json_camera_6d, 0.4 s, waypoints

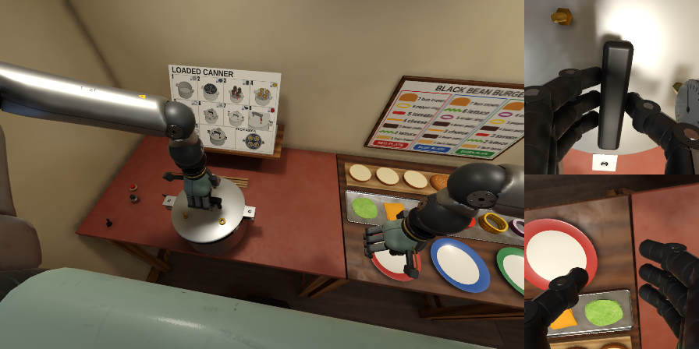R 340 211 570, 0 59 81, -98 -18 13, 45, tips 0 -30 145, 23 32 147, 0 32 147, -23 33 147. L -181 81 656, -3 60 80, 14 -79 60, 16, tips 0 18 145, 23 -16 147, 0 -16 147, -23 -16 146. Base. Camera 1590, 0 -60 -80
{"right": {"position": [0.340, 0.211, 0.570], "rotation": [-0.216, 0.787, -0.578, -0.976, -0.176, 0.125], "gripper": 0.045, "thumb": [0.000, -0.030, 0.145], "index": [0.023, 0.032, 0.147], "middle": [0.000, 0.032, 0.147], "ring": [-0.023, 0.033, 0.147]}, "left": {"position": [-0.181, 0.081, 0.656], "rotation": [-0.990, -0.127, 0.063, 0.139, -0.790, 0.598], "gripper": 0.016, "thumb": [0.000, 0.018, 0.145], "index": [0.023, -0.016, 0.147], "middle": [0.000, -0.016, 0.147], "ring": [-0.023, -0.016, 0.146]}, "base": [0.000, 0.000, 0.000]}

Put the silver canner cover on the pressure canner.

{"right": {"position": [0.341, 0.211, 0.569], "rotation": [-0.216, 0.788, -0.577, -0.976, -0.176, 0.125], "gripper": 0.045, "thumb": [0.000, -0.030, 0.145], "index": [0.023, 0.033, 0.147], "middle": [0.000, 0.032, 0.146], "ring": [-0.023, 0.033, 0.147]}, "left": {"position": [-0.181, 0.085, 0.660], "rotation": [-0.990, -0.127, 0.063, 0.139, -0.791, 0.595], "gripper": 0.001, "thumb": [0.000, -0.005, 0.134], "index": [0.023, -0.003, 0.142], "middle": [0.000, -0.002, 0.141], "ring": [-0.023, -0.005, 0.143]}, "base": [0.000, 0.000, 0.000]}
